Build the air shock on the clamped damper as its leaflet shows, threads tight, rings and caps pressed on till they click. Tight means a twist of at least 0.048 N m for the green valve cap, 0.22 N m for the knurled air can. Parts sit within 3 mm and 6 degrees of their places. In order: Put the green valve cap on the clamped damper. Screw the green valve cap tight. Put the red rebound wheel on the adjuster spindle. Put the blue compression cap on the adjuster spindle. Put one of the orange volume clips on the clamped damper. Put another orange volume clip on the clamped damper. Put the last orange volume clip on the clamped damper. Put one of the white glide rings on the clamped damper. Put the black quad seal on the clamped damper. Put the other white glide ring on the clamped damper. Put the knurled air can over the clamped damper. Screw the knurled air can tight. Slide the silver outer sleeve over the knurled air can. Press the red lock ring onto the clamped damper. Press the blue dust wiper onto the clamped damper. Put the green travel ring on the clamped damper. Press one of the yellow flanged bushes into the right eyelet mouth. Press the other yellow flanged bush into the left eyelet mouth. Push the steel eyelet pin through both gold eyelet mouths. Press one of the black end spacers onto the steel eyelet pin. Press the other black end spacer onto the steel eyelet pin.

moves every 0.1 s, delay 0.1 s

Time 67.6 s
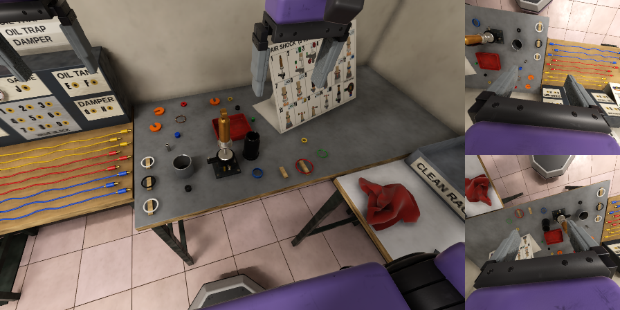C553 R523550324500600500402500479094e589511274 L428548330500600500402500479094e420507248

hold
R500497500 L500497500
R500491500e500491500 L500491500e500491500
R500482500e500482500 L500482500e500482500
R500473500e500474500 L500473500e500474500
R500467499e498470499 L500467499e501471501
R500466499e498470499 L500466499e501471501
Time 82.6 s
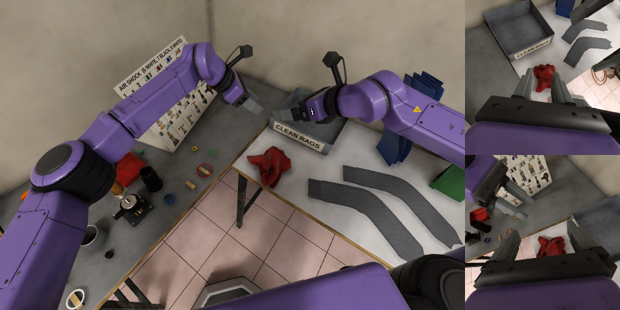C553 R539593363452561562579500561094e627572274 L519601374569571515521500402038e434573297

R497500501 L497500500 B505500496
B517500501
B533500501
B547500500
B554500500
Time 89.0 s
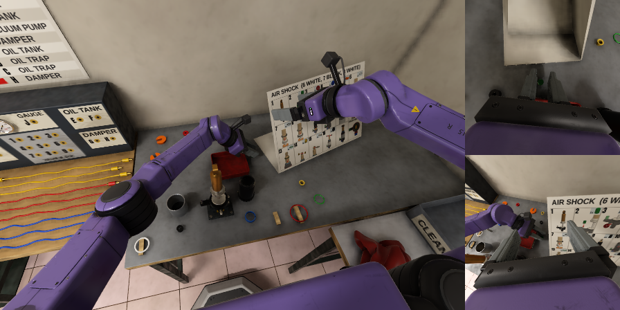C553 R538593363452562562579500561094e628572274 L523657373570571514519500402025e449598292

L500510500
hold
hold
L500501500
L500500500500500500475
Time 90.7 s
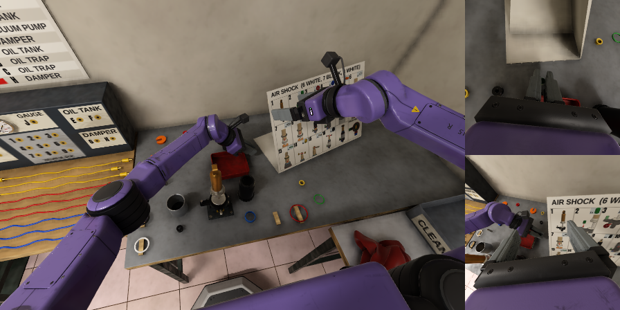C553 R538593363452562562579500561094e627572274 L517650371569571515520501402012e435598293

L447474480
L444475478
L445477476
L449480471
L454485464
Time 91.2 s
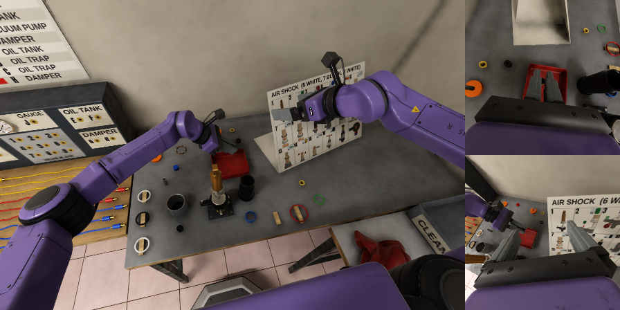C553 R538593363452562562579500561094e628572274 L495641363569571515520501402012e409595287

L460490455
L465495448
L468498444
L470500442
L471500441
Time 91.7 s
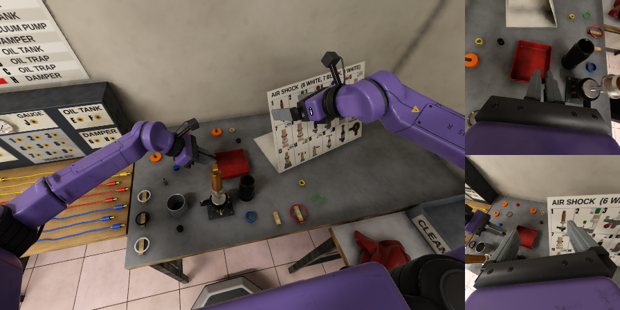C553 R538593363452562562579500561094e628572274 L482638345569571515520501402012e388594272

L472500441
L473500442
L475501445
L482503453
L489504464499500500500e486498469
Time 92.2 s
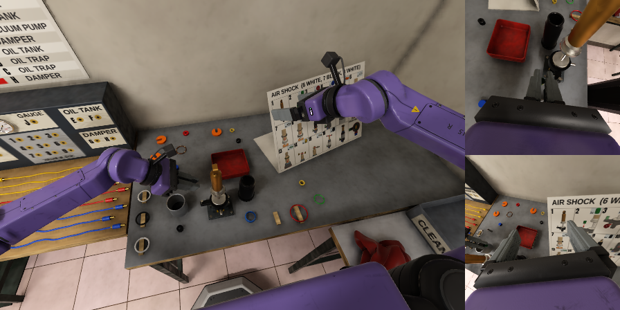C553 R538593363452562562579500561094e628572274 L471638323569571515520501402012e374591253

L497504477
L502504489
hold
hold
hold
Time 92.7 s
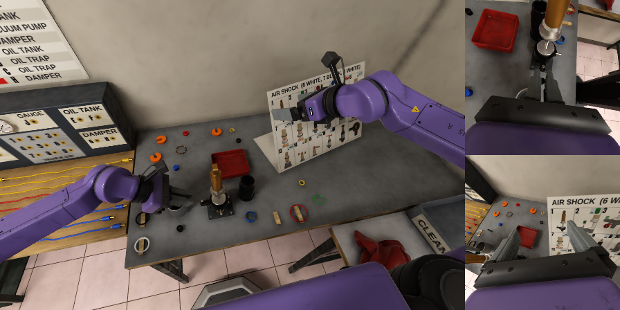C553 R538593363452562562579500561094e628572274 L470639315569571514520500402012e373592249

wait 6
L503500500
L507500501
L514500502
L520500504
L522501504
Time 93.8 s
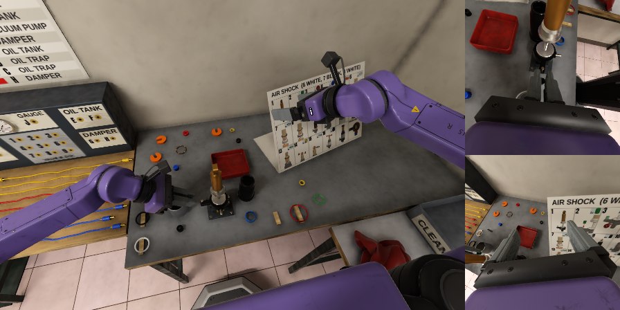C553 R538593363452562562579500561094e628572275 L473639316569571514520500402012e374593251

L521502504
L515505503
L509507501
L504508501
L501507500
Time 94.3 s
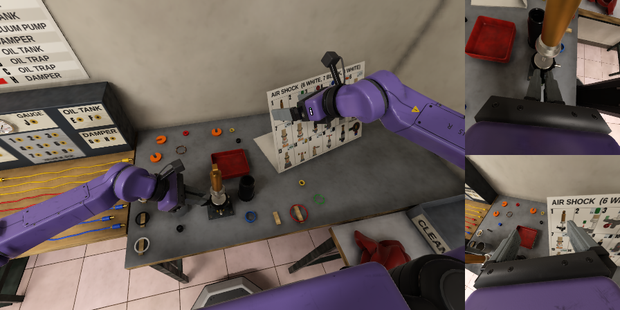C553 R538593363452562562579500561094e628572274 L479641317569571514520500402012e377595256

L501506499
L500504499
hold
hold
hold
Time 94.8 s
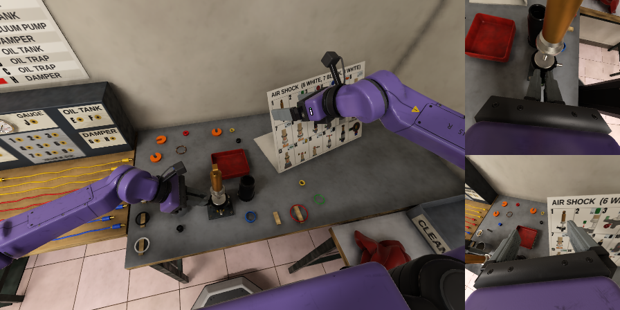C553 R538593363452562562579500561094e628572274 L479643317569571514520500402012e377595256

L501501498500508500500
L501501498500518500500
L501501496499532500500
L500501495499544500500
L500501495500552500500e531496545
L499501494500555499500
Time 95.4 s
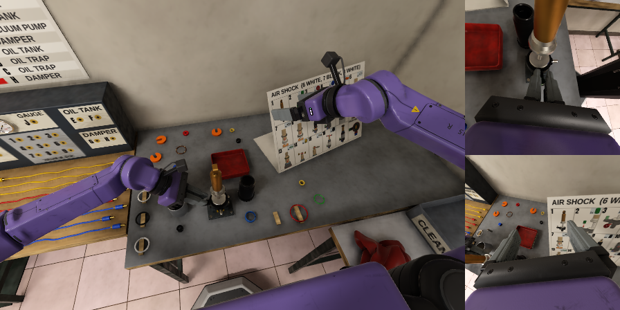C553 R538593363452562562579500561094e627572274 L479643316568571483477499403012e383594266

L498501495500556499500
L498501495500555499500
L498501496500547499500
L498501497500536499500
L499501498500522499500
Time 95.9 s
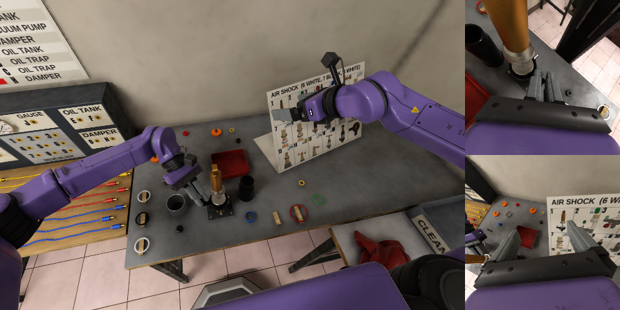C553 R538593363452562562579500561094e627572274 L478643314544571445422499437012e400587284

L499501498501511499514
L500501499501504499510
hold
L500500500500501500500
L500500500500499500500
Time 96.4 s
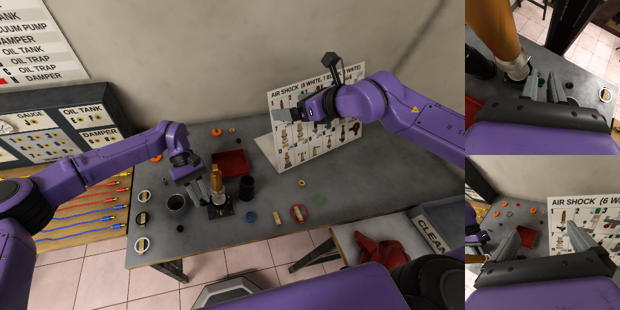C553 R538593363452562562579500561094e628572274 L478643314537571439414500448022e403586287

L501500500500492500500
L501500501500481500500
L502500502500465500500
L502500503500452500500
L502499504500443500500
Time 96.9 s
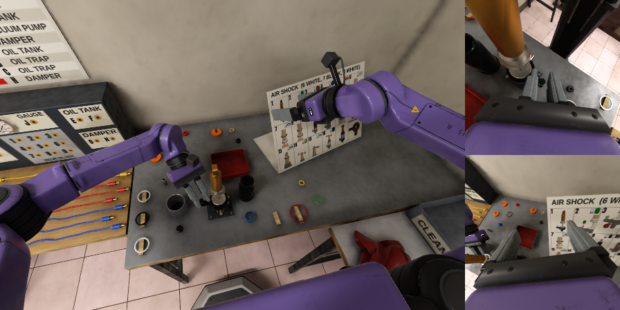C553 R538593363452562562579500561094e628572274 L479644315553571453434500425022e394590279

L502499505500438499500
L501499505500437499500e457514440
L501499505500437499500e465509445
L500498504500439499500e475510452
L500497504501442498500e485512462
